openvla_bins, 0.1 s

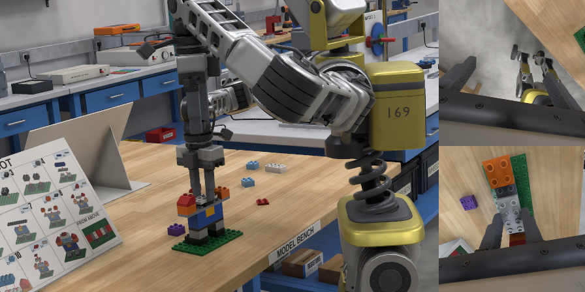R -38 117 1742, 8 97 23, 78 8 -62, 31. L -35 -47 1302, 8 97 23, 9 -24 97, 110. Base. Camera 628, -8 -97 -23

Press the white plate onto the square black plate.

128 130 129 128 128 128 0 128 128 128 128 128 128 255 128 128 128
